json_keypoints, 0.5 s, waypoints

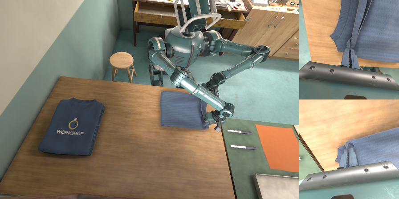R 564 -19 838, -5 -13 -99, -37 -92 14, 4. L 359 59 838, -5 -13 -99, -37 -92 14, 4. Base. Camera 776 -522 1663, -50 21 -84, 29 96 7
{"right": {"points": [569.5, -3.2, 957.1, 568.0, -7.5, 836.6, 559.0, -29.7, 839.9]}, "left": {"points": [365.1, 74.7, 956.3, 354.0, 47.5, 839.3, 363.0, 69.6, 835.8]}, "base": [0.0, 0.0, 0.000]}

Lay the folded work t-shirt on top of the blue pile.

{"right": {"points": [573.8, 9.6, 954.7, 578.3, 19.9, 832.0, 557.5, -31.5, 839.7]}, "left": {"points": [370.2, 88.2, 953.6, 353.3, 46.6, 838.8, 374.1, 97.8, 830.8]}, "base": [0.1, 0.1, 0.001]}
